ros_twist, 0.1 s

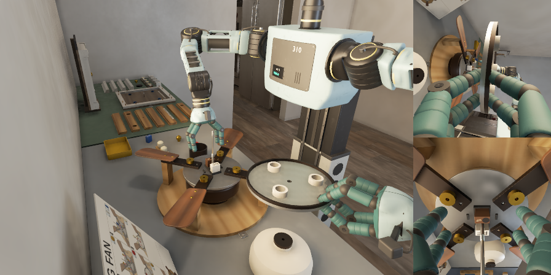R 390 -69 179, 0 25 -97, -100 1 0, 89, tips 19 -53 131, 19 52 131, -19 52 131, -19 -53 131. L 371 430 296, 36 -91 -23, 8 -21 97, 0, tips 18 10 129, 19 -5 130, -19 -7 128, -19 9 130. Base. Camera 746 686 631, -38 -80 -46, -90 43 -1

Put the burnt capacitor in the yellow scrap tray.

right_twist: {linear: {x: 0.002, y: 0.011, z: -0.044}, angular: {x: 0.00, y: 0.00, z: 0.00}}
right_gripper: {position: 0.081}
right_thumb: {thumb_x: 0.000, thumb_y: 0.068, thumb_z: 0.000}
right_index: {index_x: 0.000, index_y: -0.079, index_z: 0.001}
right_middle: {middle_x: 0.000, middle_y: -0.068, middle_z: 0.001}
right_ring: {ring_x: 0.000, ring_y: 0.057, ring_z: 0.000}
left_twist: {linear: {x: 0.000, y: 0.000, z: 0.000}, angular: {x: 0.00, y: 0.00, z: 0.00}}
left_gripper: {position: 0.000}
left_thumb: {thumb_x: 0.000, thumb_y: 0.000, thumb_z: 0.000}
left_index: {index_x: 0.000, index_y: 0.000, index_z: 0.000}
left_middle: {middle_x: 0.000, middle_y: 0.000, middle_z: 0.000}
left_ring: {ring_x: 0.000, ring_y: 0.000, ring_z: 0.000}
cmd_vel: {linear: {x: 0.000, y: 0.000}, angular: {z: 0.00}}
